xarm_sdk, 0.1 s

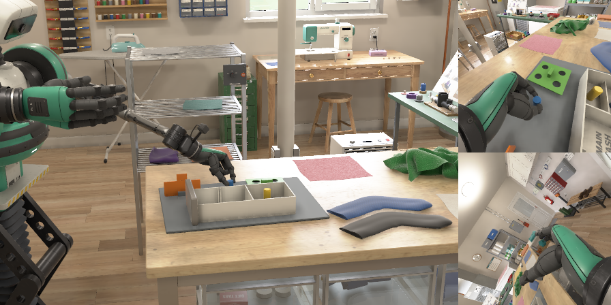R 393 -343 490, 67 74 7, 74 -67 -5, 96, tips 15 -12 123, 21 106 124, 4 106 125, -13 107 122, -28 104 102. L 549 352 43, 50 -28 -82, -49 -87 0, 8, tips 15 -30 124, 15 -63 126, 7 -43 74, -10 -41 66, -21 -39 59. Base. Camera 735 -1391 713, -10 94 -31, 99 10 -2
right.set_servo_cartesian([393.0, -343.4, 490.1, -38.6, -85.2, -93.4])
right.set_gripper_position(850)
right.move_thumb(15.0, -12.0, 123.1)
right.move_index(21.1, 105.6, 124.2)
right.move_middle(4.0, 106.3, 125.3)
right.move_ring(-12.5, 106.7, 121.6)
right.move_little(-28.1, 104.4, 102.2)
left.set_servo_cartesian([548.7, 352.2, 42.6, -179.7, -35.2, -29.7])
left.set_gripper_position(72)
left.move_thumb(15.0, -29.8, 124.5)
left.move_index(15.5, -62.6, 125.8)
left.move_middle(6.6, -43.2, 73.8)
left.move_ring(-10.1, -40.6, 66.0)
left.move_little(-21.4, -38.8, 59.4)
base.move(0.0, 0.0, 0.0)

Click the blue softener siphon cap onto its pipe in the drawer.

right.set_servo_cartesian([393.0, -343.3, 490.1, -38.6, -85.2, -93.4])
left.set_gripper_position(0)
left.move_thumb(17.0, -44.8, 119.5)
left.move_index(17.4, -49.6, 120.8)
left.move_middle(6.6, -43.0, 71.0)
left.move_ring(-10.1, -40.6, 63.1)
left.move_little(-20.3, -38.8, 56.6)
